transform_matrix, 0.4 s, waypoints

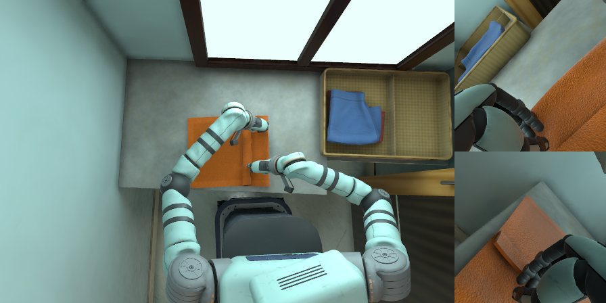R 348 23 771, 1 4 -100, 15 99 4, 3, tips 13 31 104, 18 45 105, 4 47 105. L 495 14 771, 0 4 -100, 1 100 4, 6, tips 13 -29 104, 18 -48 106, 4 -48 105. Base. Camera 280 139 1989, 11 -1 -99, -5 -100 0
right matrix: -0.989 0.150 0.006 0.348 0.150 0.988 0.044 0.023 0.001 0.044 -0.999 0.771; gripper: 0.003; thumb: 0.013 0.031 0.104; index: 0.018 0.045 0.105; middle: 0.004 0.047 0.105
left matrix: -1.000 0.006 -0.001 0.495 0.006 0.999 0.043 0.014 0.001 0.043 -0.999 0.771; gripper: 0.006; thumb: 0.013 -0.029 0.104; index: 0.018 -0.048 0.106; middle: 0.004 -0.048 0.105
base: 0.000 0.000 0.000

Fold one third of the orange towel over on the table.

right matrix: -0.989 0.150 0.006 0.348 0.150 0.988 0.043 0.022 0.001 0.044 -0.999 0.764; gripper: 0.004; thumb: 0.012 0.031 0.105; index: 0.018 0.048 0.105; middle: 0.004 0.048 0.106
left matrix: -1.000 0.006 -0.001 0.495 0.006 0.999 0.043 0.013 0.001 0.043 -0.999 0.764; gripper: 0.000; thumb: 0.014 -0.039 0.102; index: 0.017 -0.041 0.103; middle: 0.003 -0.045 0.104
